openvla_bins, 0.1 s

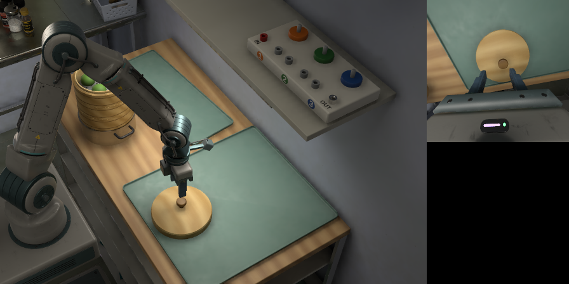R -99 122 1673, -2 67 74, 40 69 -61, 52. Base. Camera 1442, 2 -68 -74

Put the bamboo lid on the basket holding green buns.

130 136 134 128 128 128 121 128 128 128
